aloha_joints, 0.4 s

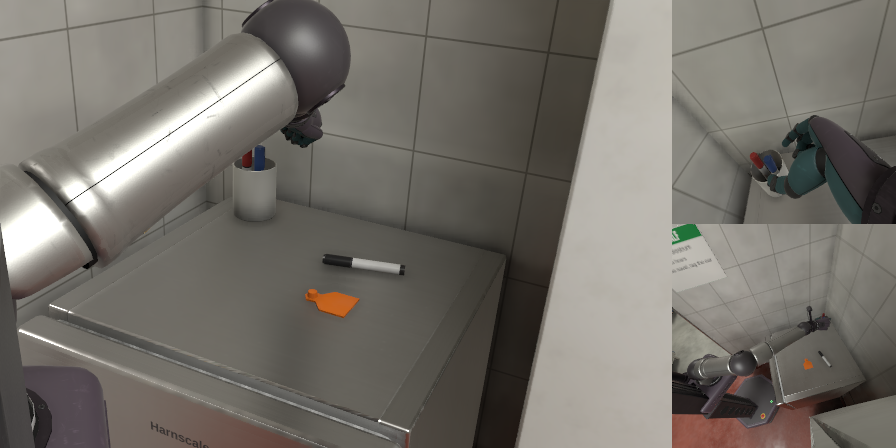R joints 65 67 52 62 121 -13 -107, 717 -421 184, 69 33 -65, 43 -90 0, 31, tips 16 15 125, 15 78 125, 6 44 74, -10 40 64, -22 39 58. Torso joints 719. Camera -390 -108 543, 84 -34 -42, -34 -94 6
[1.127, 1.174, 0.913, 1.085, 2.105, -0.221, -1.872, 0.32, 0.016, 0.015, 0.125, 0.015, 0.078, 0.125, 0.006, 0.044, 0.074, -0.010, 0.040, 0.064, -0.022, 0.039, 0.058, 0.719]

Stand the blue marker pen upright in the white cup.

[1.172, 1.119, 0.913, 1.166, 2.104, -0.208, -1.845, 0.33, 0.016, 0.014, 0.124, 0.015, 0.078, 0.125, 0.007, 0.044, 0.074, -0.010, 0.040, 0.066, -0.021, 0.039, 0.060, 0.720]
